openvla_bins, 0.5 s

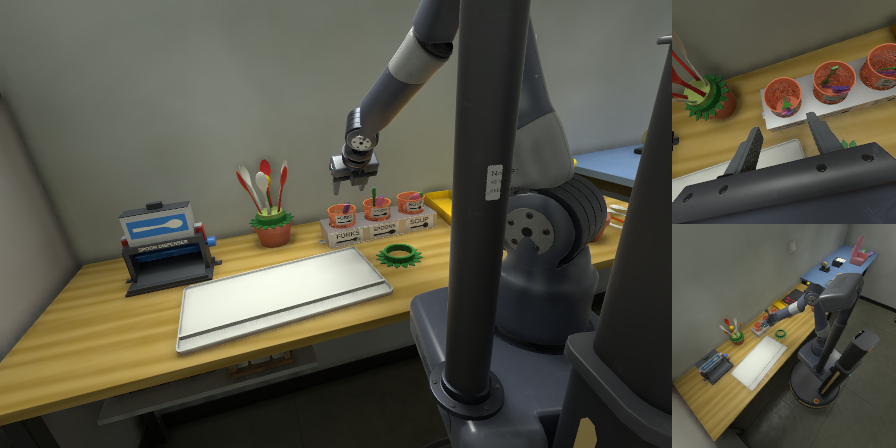R 34 -96 918, -10 46 88, 96 -18 20, 60. Base. Camera 468, -9 -91 -39

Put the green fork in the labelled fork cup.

129 130 121 139 125 131 139 128 128 128
